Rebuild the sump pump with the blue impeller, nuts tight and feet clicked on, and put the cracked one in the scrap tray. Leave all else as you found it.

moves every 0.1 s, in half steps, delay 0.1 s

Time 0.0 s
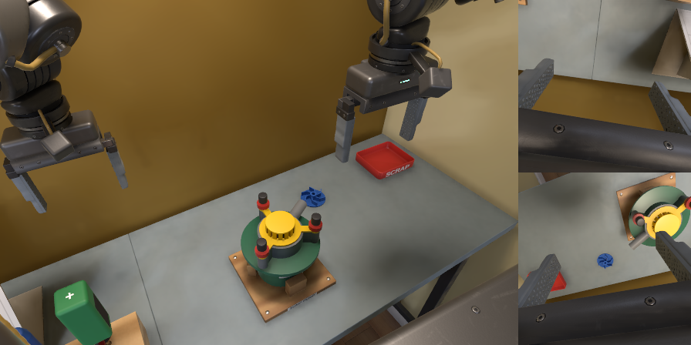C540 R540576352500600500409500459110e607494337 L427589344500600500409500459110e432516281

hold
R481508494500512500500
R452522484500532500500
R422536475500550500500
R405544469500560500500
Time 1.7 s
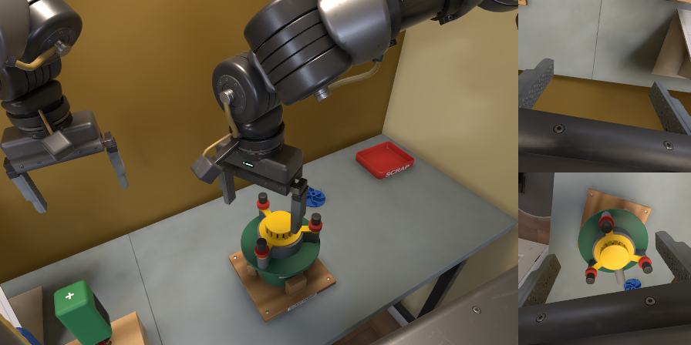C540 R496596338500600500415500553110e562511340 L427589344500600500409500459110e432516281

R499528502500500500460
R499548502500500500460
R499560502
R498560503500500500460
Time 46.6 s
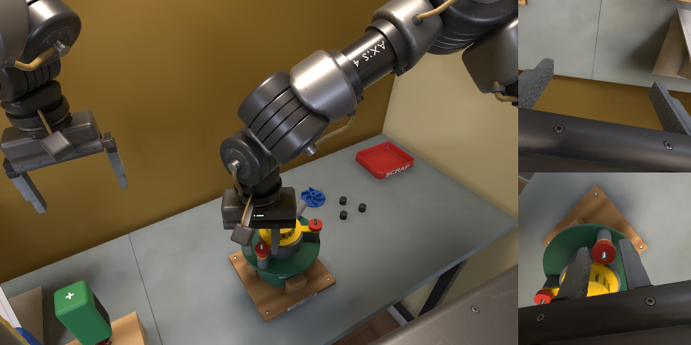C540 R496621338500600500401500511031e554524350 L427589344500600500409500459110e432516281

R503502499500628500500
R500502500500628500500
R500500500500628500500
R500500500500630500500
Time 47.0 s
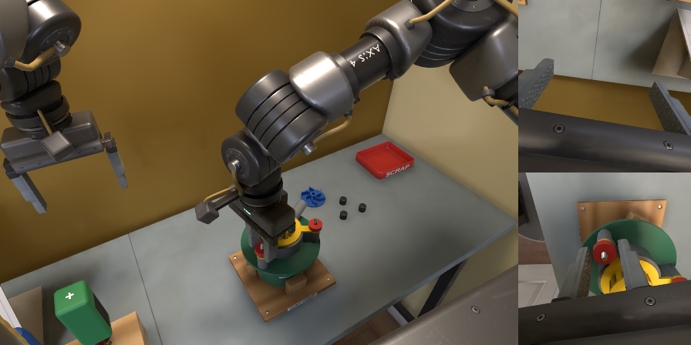C540 R496621338500600500444500583032e554530355 L427589344500600500409500459110e432516281

R500500500500628500500
R500500500500626500500e498512508
R500500500500628500500e498506503
R501498498500628500500e499498497
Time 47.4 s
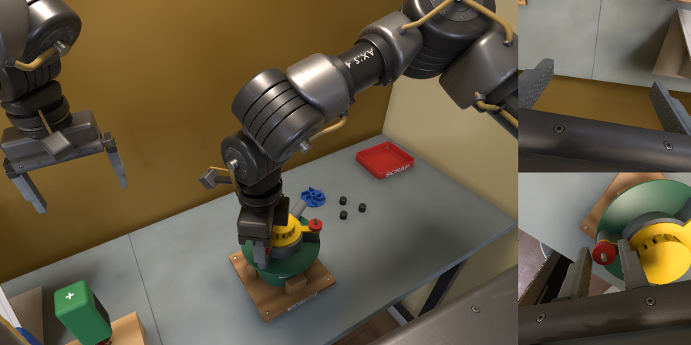C540 R496621339500600500528500596032e553535358 L427589344500600500409500459110e432516281

R501500498500628500500e500502500
R502500501500628500500e502496497
R500500500498628499500e500502500
R500498500498628499500e501496498
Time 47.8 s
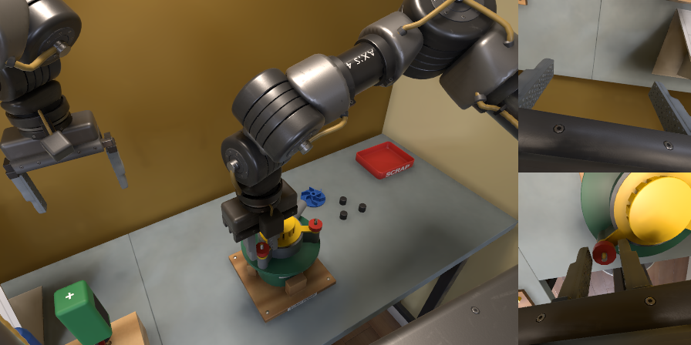C540 R496621338500600500592500540032e553534358 L427589344500600500409500459110e432517281

R500500500500628500500
R500500500500628500500e500498500
R500500500500628500500e500500500
R502498501500628500500e500494496
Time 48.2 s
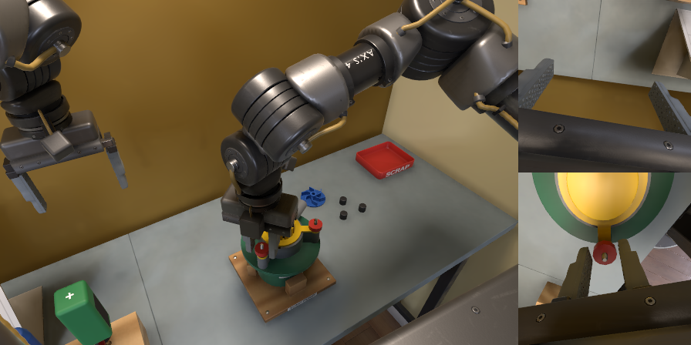C540 R496621338500600500590500456032e553535359 L427589344500600500409500459110e432516281

R501500498500628500500e499502502
R500500500500628500500e501498498
R500500500498628499500e499502502
R500500500498628499500
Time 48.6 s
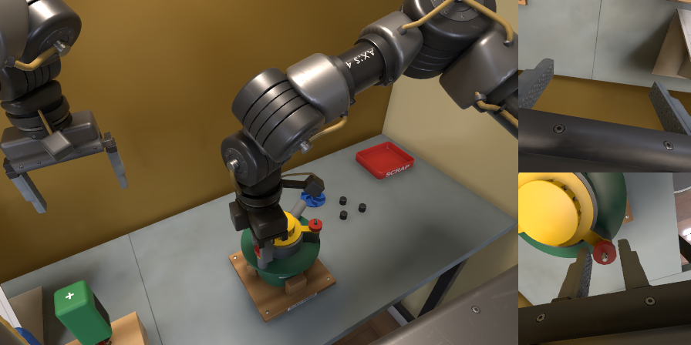C540 R496621338500600500525500403032e553534358 L427589344500600500409500459110e432516281

R500500500500620500500e499502502
R502500501500580500500
R503498499
hold
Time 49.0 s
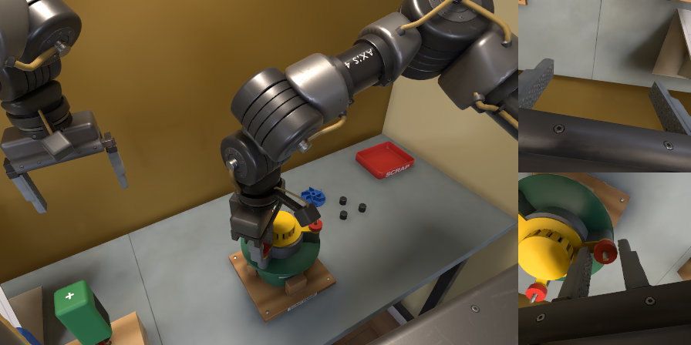C540 R496621339500600500458500409032e553535358 L427589344500600500409500459110e432516281

hold
R500500500500500500500
hold
R500500500
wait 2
R500502500
hold
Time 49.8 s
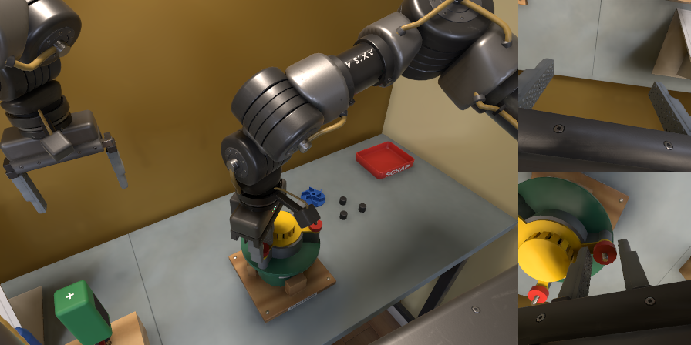C540 R496621338500600500458500409032e553535359 L427589344500600500409500459110e432516281

hold
hold
R500500500500452500469
R500500500500404500500e504476484
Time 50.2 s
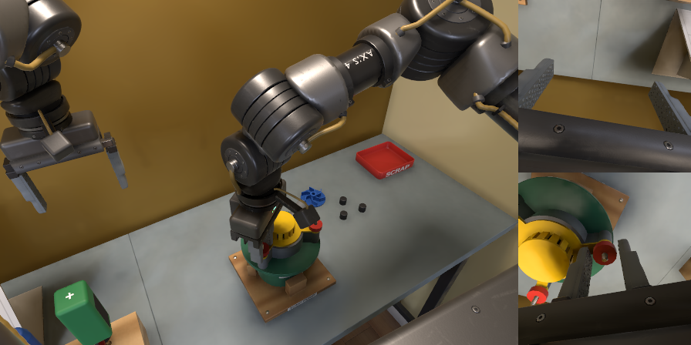C540 R496621338500600500459500409032e553535359 L427589344500600500409500459110e432516281

R502500501500374500500
R502498501500372500500
R502498501500372500500
R502498501502372501500e505470475
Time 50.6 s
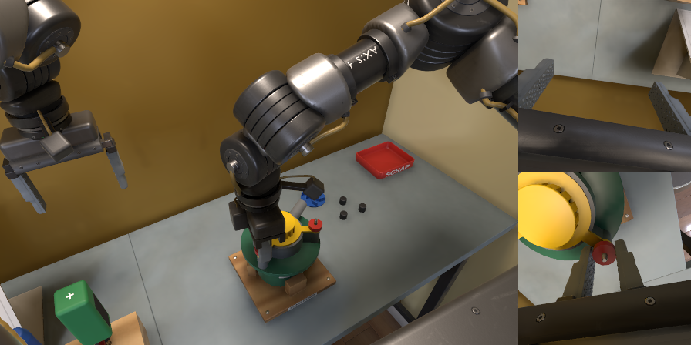C540 R496621338500600500540500408025e553531356 L427589343500600500409500459110e432516281

R502498501502374501500
R502498501500372500500
R502498501500372500500e502472471
R502498501502372501500
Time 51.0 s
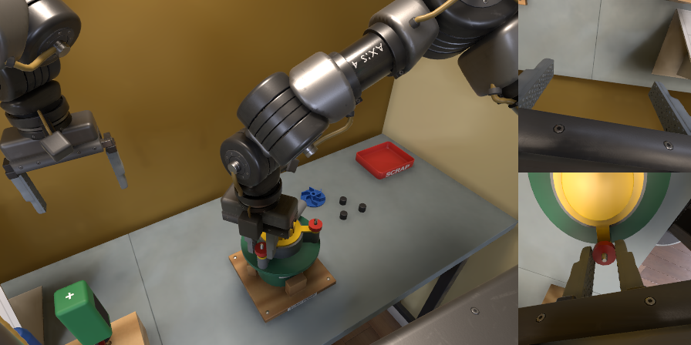C540 R496621338500600500596500471025e554526351 L427589343500600500409500459110e432517281

R502498501502372501500
R502498501500372500500e501486487
R500498500500372500500e500494496
R500498500500370500500
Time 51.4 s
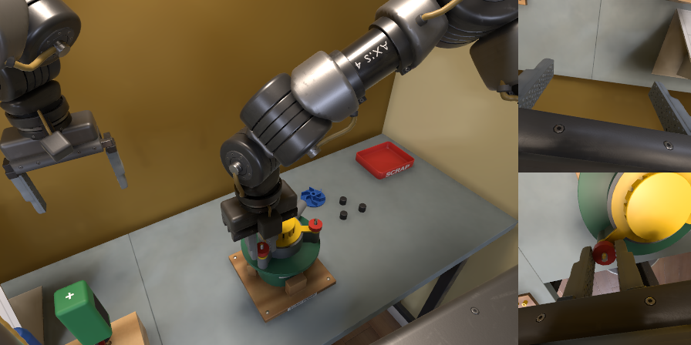C540 R496621338500600500584500554025e554522346 L427589343500600500409500459110e432517281

R500498500500372500500e502500501
R500498500499372502500e503502504
R500498500499372502500e503502506
R500498500500372500500e502500501
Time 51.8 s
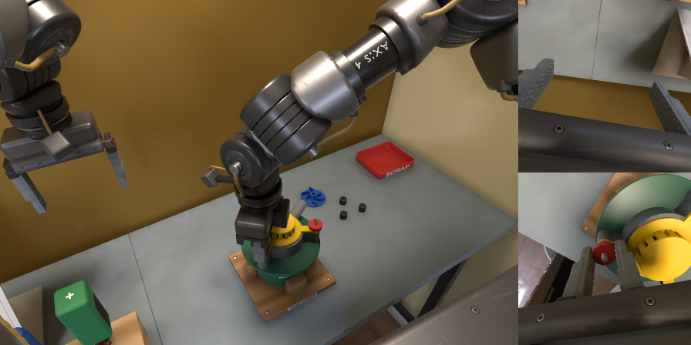C540 R496621338500600500512500599025e554521346 L427589344500600500409500459110e432517281

R500498500500372500500
R500498500500372500500e502500501
R500498500500372500500e502502505
R500500500500372500500e502502505
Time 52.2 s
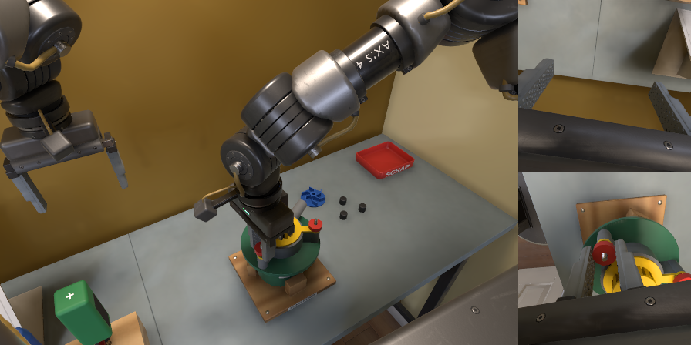C540 R496621338500600500433500574025e554521345 L427589344500600500409500459110e432517281

R500498500500370500500e502500501
R501498498500372500500
R501496498500372500500e501498498
R502496501500380500500e502498501
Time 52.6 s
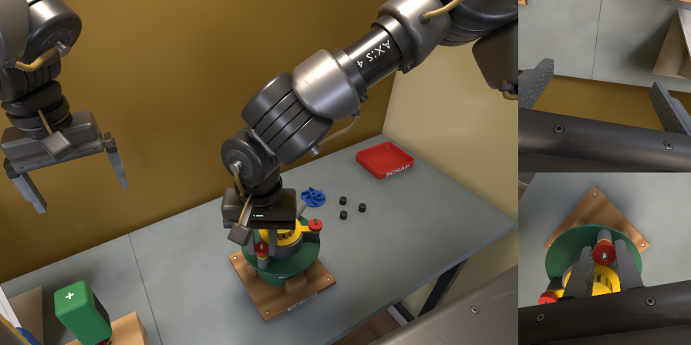C540 R496620338500600500400500495025e554521346 L427589344500600500409500459110e432517281

R500496500500422500500
R500498500500466500500
hold
hold
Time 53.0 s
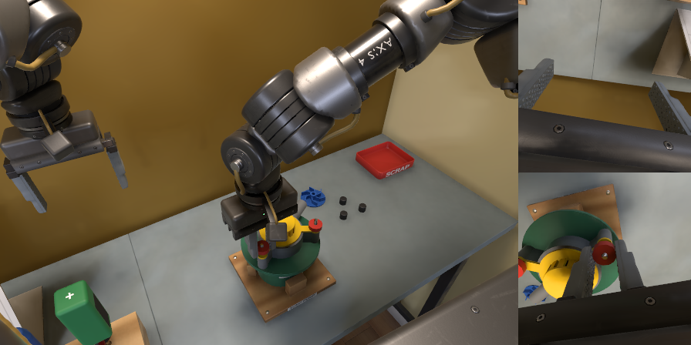C540 R496620338500600500413500451025e554520345 L427589344500600500409500459110e432517281

hold
R502474501
R502448501
R507428508500508500500
R517434519500522500500
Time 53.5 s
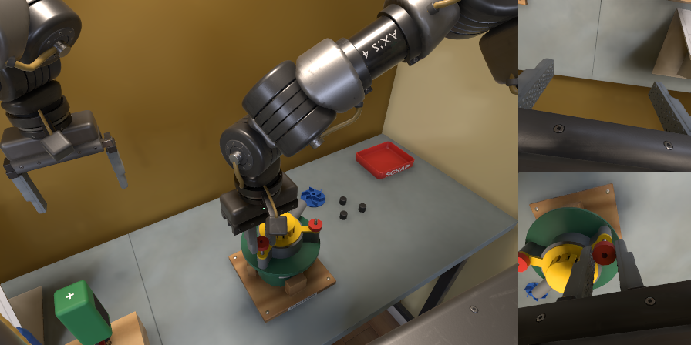C540 R496615339499600500413500451025e556518344 L427589344500600500409500459110e432517281

R537454548500554500500
R555480577498584499500
R567498593498600499500
R570502597500604500500
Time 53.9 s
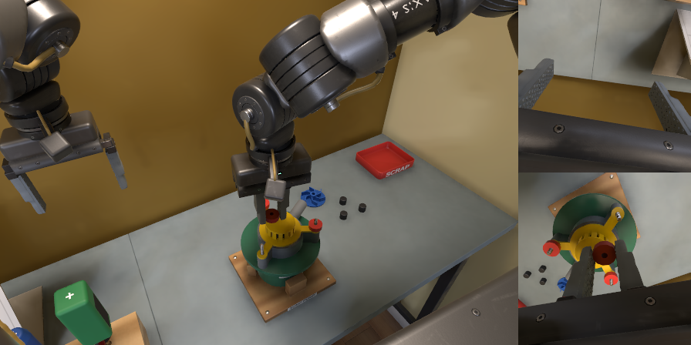C540 R502606347499600500402499482025e565514348 L427589343500600500409500459110e432517281

R571500595501604498500
R571500590501604498500
R570500592501604498500
R569506594500606500500
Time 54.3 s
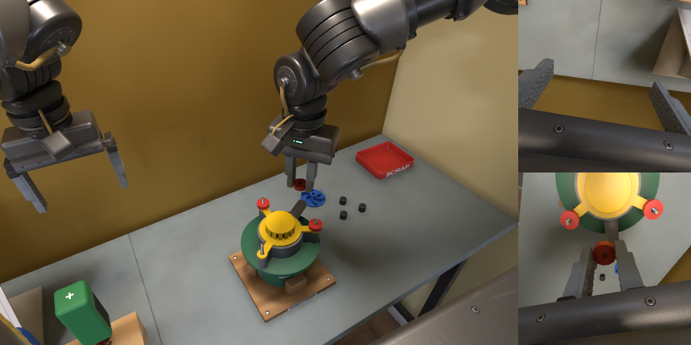C540 R516606365500600500414500551025e578517361 L427589344500600500409500459110e432517281

R566522590500610500500
R561542580500612500500
R545570560501606498500
R528594541501596498500
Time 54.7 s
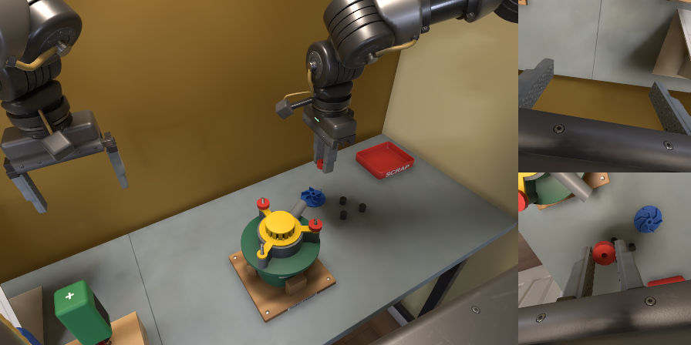C540 R529610383500600500471500596025e590523372 L427589344500600500409500459110e432517281

R513610519501580498500
R505614507500570500500
R501616498502564501500e487578536
R501612498502562501500
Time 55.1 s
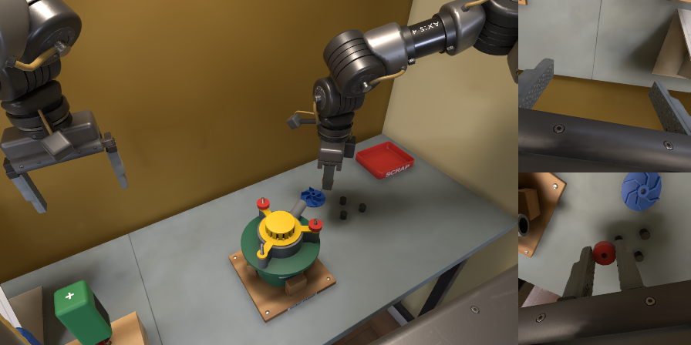C540 R533630388500600500529500596025e591539382 L427589344500600500409500459110e432517281

R498604499502556501500
R498592499500548500500
R500568500500532500500
R500546500
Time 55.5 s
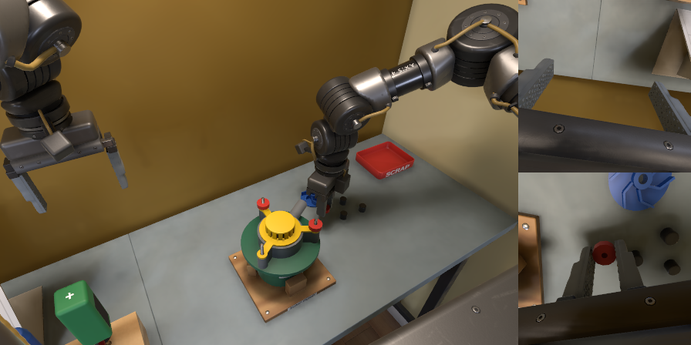C540 R533651388500600500563500578025e588554388 L427589344500600500409500459110e432516281

R500520500
hold
hold
hold
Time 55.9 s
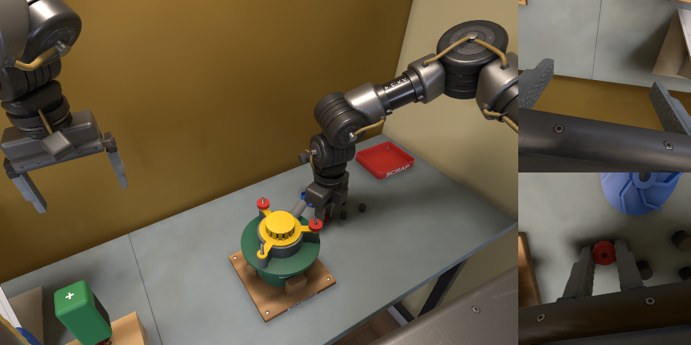C540 R533657388500600500568500573025e587559389 L427589344500600500409500459110e432516281

R500500500
R500500500500500500510
hold
hold
hold
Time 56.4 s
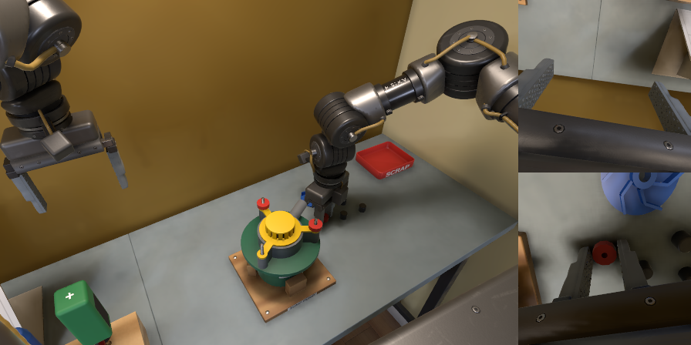C540 R533657388500600500568500573035e587559389 L427589344500600500409500459110e432516281

R500480500500504500500
R500448500500512500500
R500414500500532500500
R501396498500558500500e520436484
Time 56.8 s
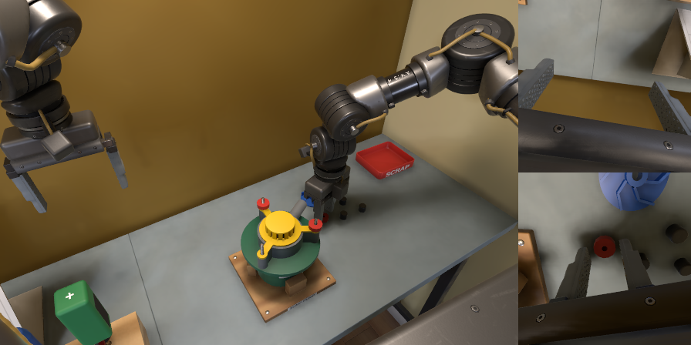C540 R533653388500600500570500571035e588556388 L427589344500600500409500459110e432516281

R501388498500578500500e520434481
R501386498500586500500e516422472
R499388497500590500500e511418465
R498390492500594500500e506416457
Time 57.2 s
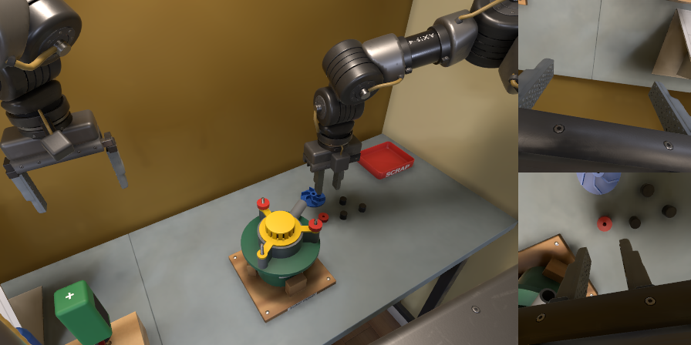C540 R533629388500600500597500524035e592543384 L427589344500600500409500459110e432516281

R493400480498602499500e500422454
R488416464498610499500e496436459
R483438449498616499500e491448463
R479458435500618500500e486468472
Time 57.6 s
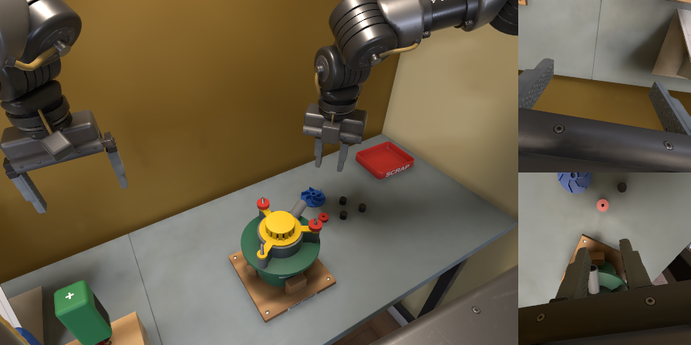C540 R531610383500600500589500455035e592528376 L427589344500600500409500459110e432516281

R475476426500616500500e479488484
R474490416500618500500e475496488
R473496414498618499500e469490482
R471500413498618499500e464494482
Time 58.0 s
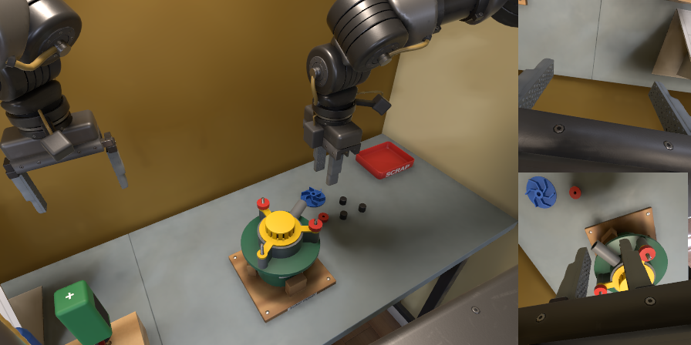C540 R526606368500600501530501405035e589523372 L427589344500600500409500459110e432517281

R473512418499608502500e461508492
R478532433499590502500
R487552458497560501500
R495566481498528499500
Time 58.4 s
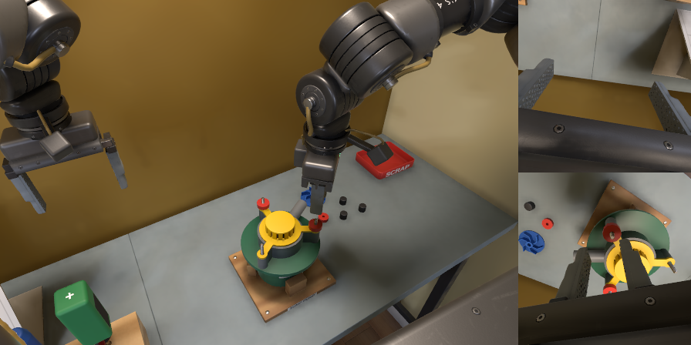C540 R521610353500600501464500407035e581524370 L427589343500600500409500459110e432516281

R499562497
R500548500
R500530500
R501514498
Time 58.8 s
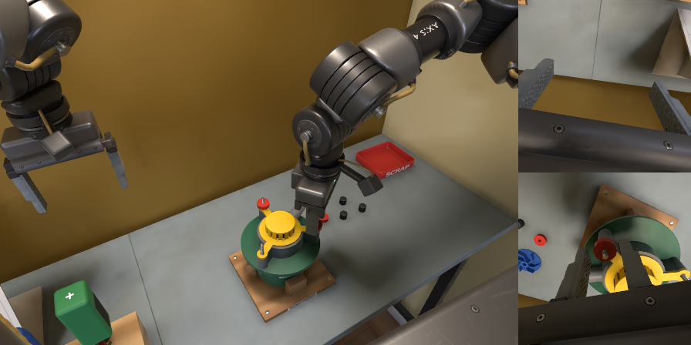C540 R521621352500600500457500410035e576532373 L427589344500600500409500459110e432516281

hold
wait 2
R500500500500502500465
hold
hold
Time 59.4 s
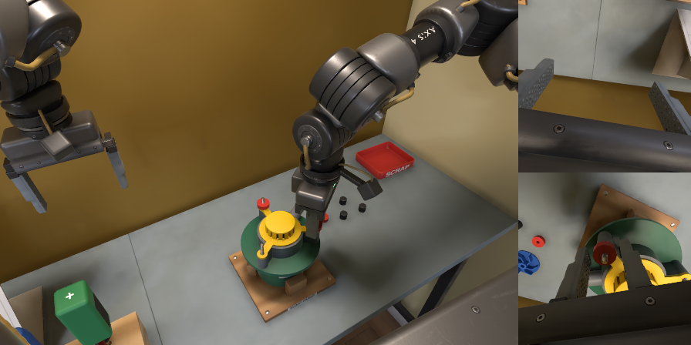C540 R521622352500600500457500410035e576534374 L427589344500600500409500459110e432516281

hold
hold
hold
R500498500500474500500
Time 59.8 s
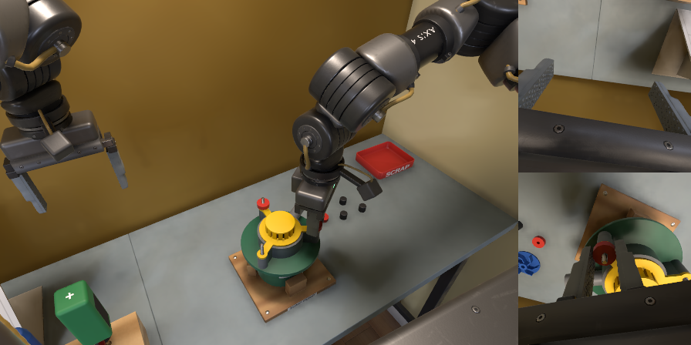C540 R521622352500600500457500410025e576534374 L427589344500600500409500459110e432516281

R500498500500428500500e502486492
R500498500500390500500
R500498500500372500500
R500498500500372500500e502482488
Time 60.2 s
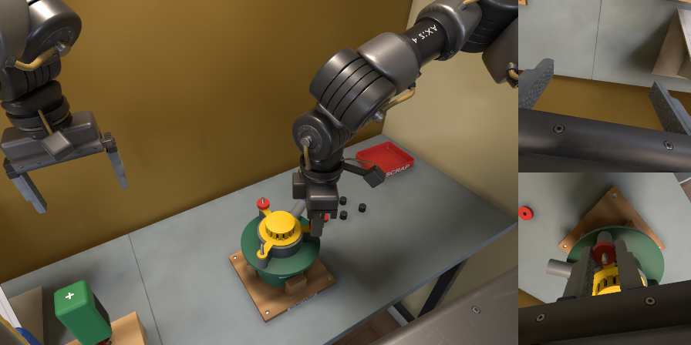C540 R521622352500600500507500400025e576532373 L427589344500600500409500459110e432516281

R500498500500372500500
R500498500500372500500
R500498500500372500500e502480488
R500498500500372500500
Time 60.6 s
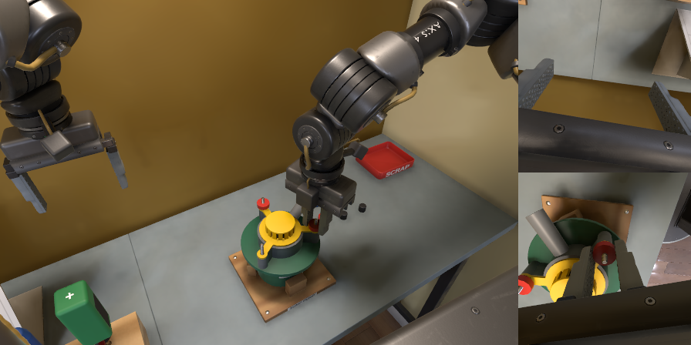C540 R521622352500600500581500441025e576529371 L427589344500600500409500459110e432517281

R500498500500372500500
R500498500500372500500e501482487
R500498500500372500500
R500498500500370500500e500480484
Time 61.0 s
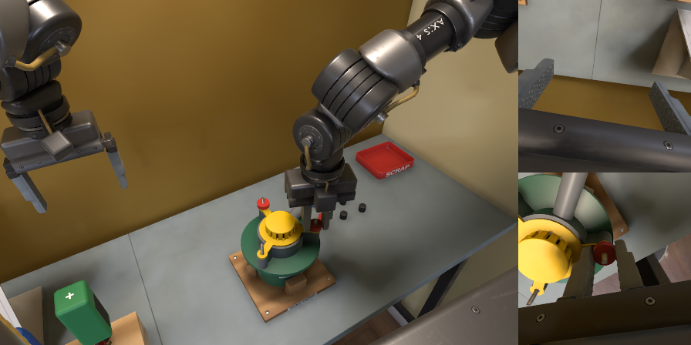C540 R521622352500600500597500523025e576526368 L427589344500600500409500459110e432517281

R500498500500372500500
R500498500500372500500
R500498500500372500500e500482484
R500498500500370500500
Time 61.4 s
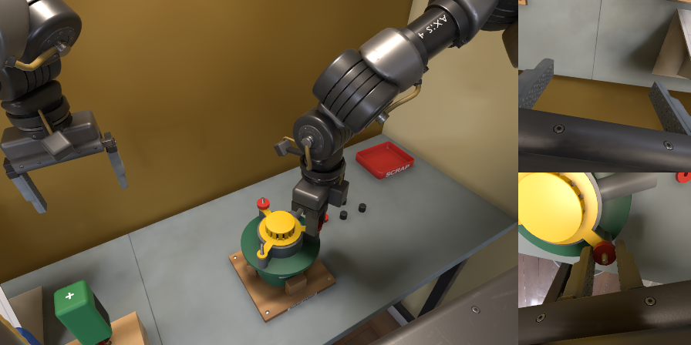C540 R521622352500600500545500589025e576523365 L427589344500600500409500459110e432516281

R500498500500372500500e499480481
R500498500500372500500
R500498500500372500500
R500498500500372500500e497482480
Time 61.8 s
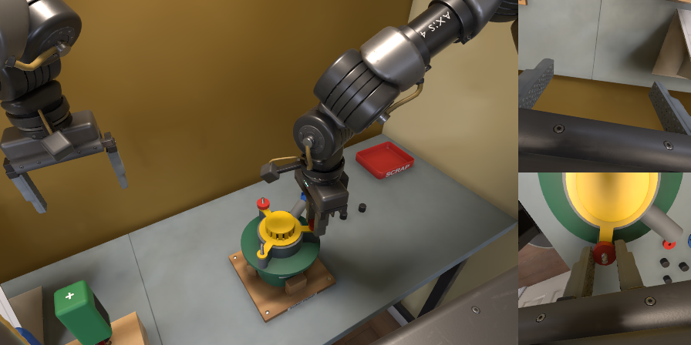C540 R521622352500600500460500592025e575519362 L427589344500600500409500459110e432516281

R500498500500372500500
R500498500500372500500
R500498500500372500500e497484480
R500498500500372500500
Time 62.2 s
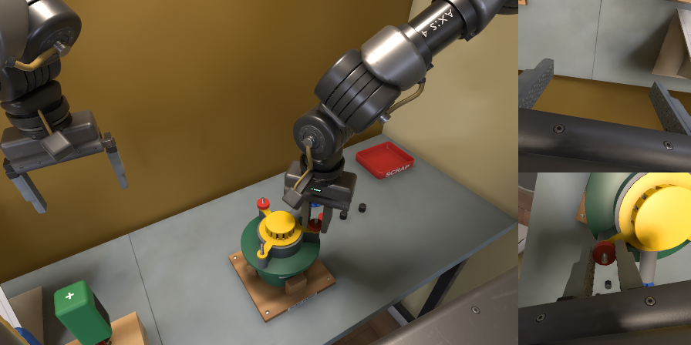C540 R521622352500600500404500529025e575516359 L427589344500600500409500459110e432516281

R500498500500370500500
R500498500500398500500
R500498500500444500500
hold
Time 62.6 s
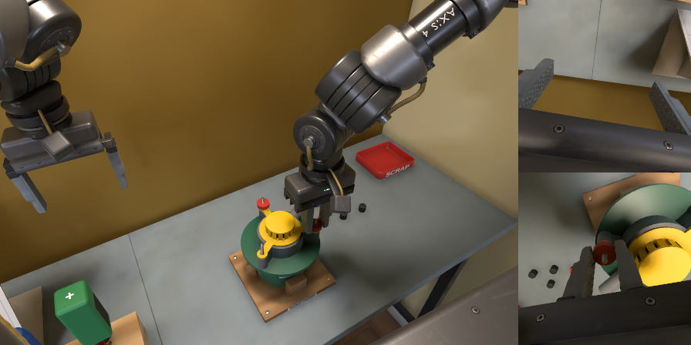C540 R521622352500600500411500455025e574514355 L427589344500600500409500459110e432517281

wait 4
R500496500
hold
hold
R500496500500548500510e503500502
R500496500500596500507
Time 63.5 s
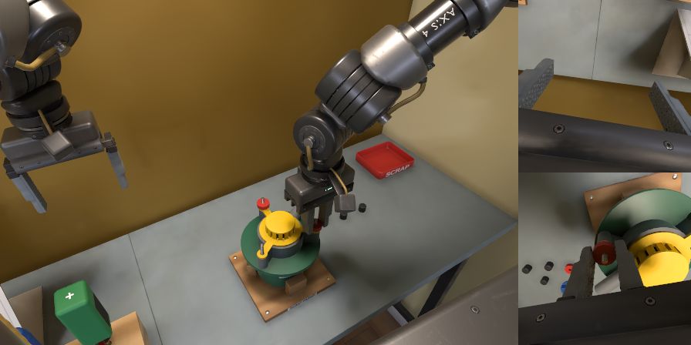C540 R521622352500600500412500452025e574514355 L427589344500600500409500459110e432517281

R500496500500624500500
R500498500500628500500e505512519
R502502501500628500500
R500500500500630500500
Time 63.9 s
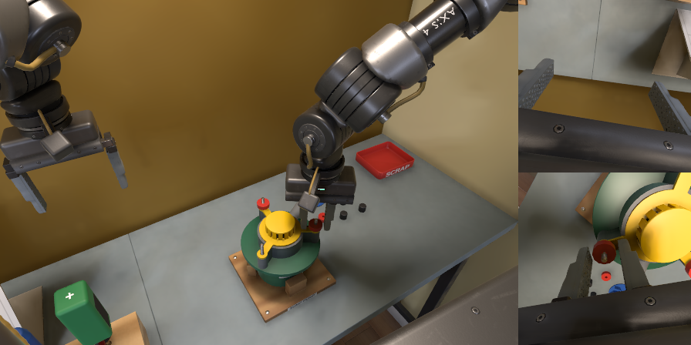C540 R521621352500600500403500523032e575515358 L427589344500600500409500459110e432517281

R500500500500628500500e505514516
R500500500500628500500
R500500500500628500500
R501500498500628500500e502514517
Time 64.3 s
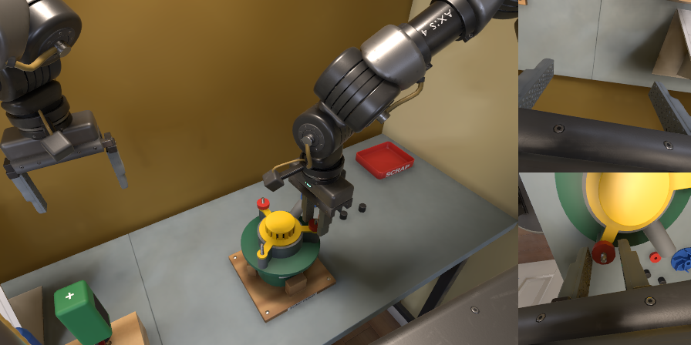C540 R521621352500600500455500589032e575518361 L427589344500600500409500459110e432517281

R501500498500628500500
R503500499500628500500
R500500500500628500500e501516514
R500500500500626500500
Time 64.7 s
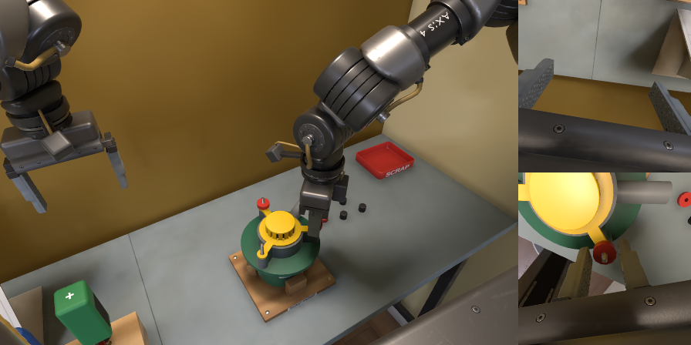C540 R521621352500600500540500592032e576522365 L427589344500600500409500459110e432516281

R500500500500628500500
R500500500500628500500e500514512
R500500500500628500500
R500500500500628500500
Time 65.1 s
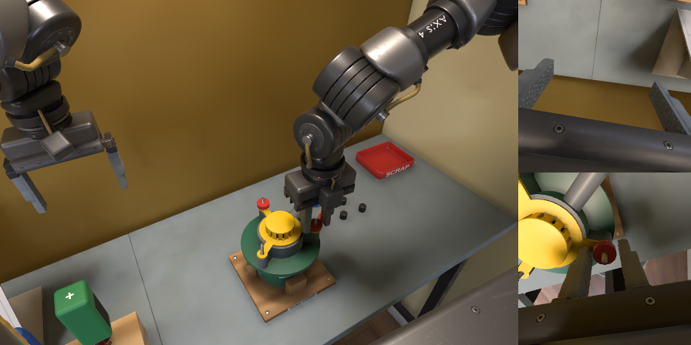C540 R521621352500600500596500529032e576525368 L427589344500600500409500459110e432516281

R501500498500626500500e500516512
R500500500498628499500
R500500500498628499500
R502500501500630500500e500514512
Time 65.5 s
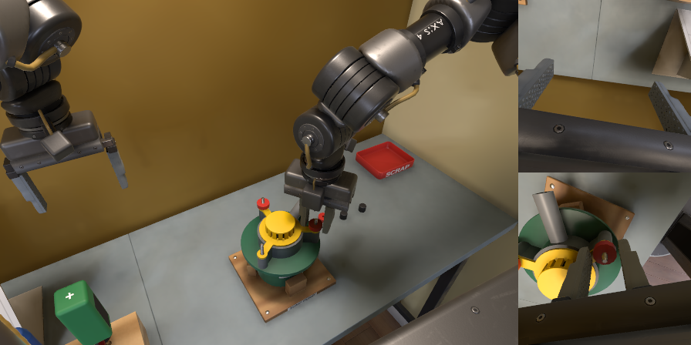C540 R521621352500600500584500446032e576528370 L427589344500600500409500459110e432517281

R500500500500628500500
R500500500500628500500
R500500500500626500500e500514509
R500500500500622500500
